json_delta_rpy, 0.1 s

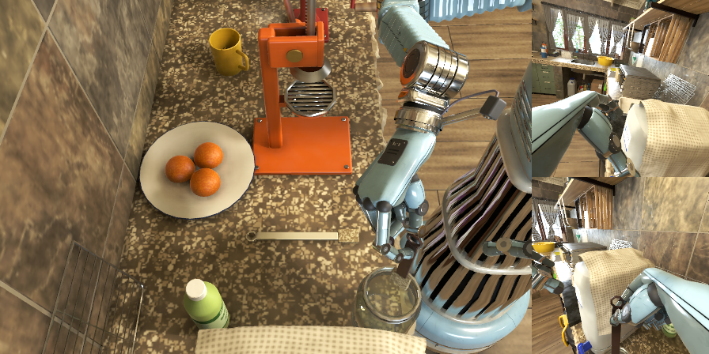R 403 351 350, -41 46 -79, 74 67 1, 0, tips 18 73 126, 19 93 127, 7 68 66, -10 65 57, -22 62 50. L 311 449 415, 74 -2 -67, 5 -99 9, 108, tips 16 -23 126, 25 -155 127, 7 -155 127, -11 -156 122, -28 -156 103. Camera 544 629 983, 8 -53 -85, -100 -4 -7

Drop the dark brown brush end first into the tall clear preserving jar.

{"right": {"position": {"x": 3.3, "y": 3.5, "z": -14.9}}}
